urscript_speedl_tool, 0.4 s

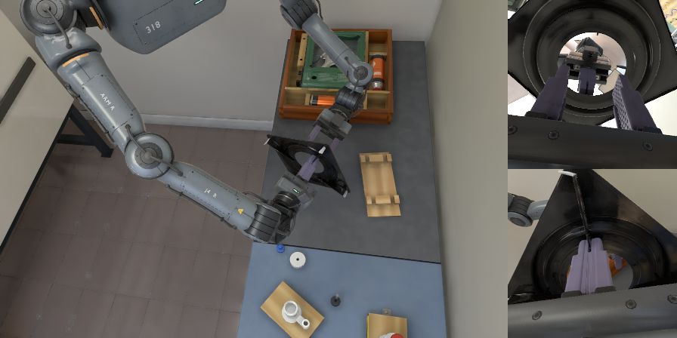R 47 871 519, 53 0 85, 78 38 -49, 1. L 65 922 587, -53 0 -85, 78 38 -49, 52. Base. Camera 1262, -11 86 50, 99 13 0

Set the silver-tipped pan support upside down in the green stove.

speedl(in_tool([0.000, 0.000, 0.000, 0.00, 0.00, 0.00]), a=5) # right
rq_move(255) # right
speedl(in_tool([-0.001, 0.001, 0.065, 0.00, 0.00, 0.00]), a=5) # left
rq_move(114) # left
set_base([0.000, 0.000, 0.000])
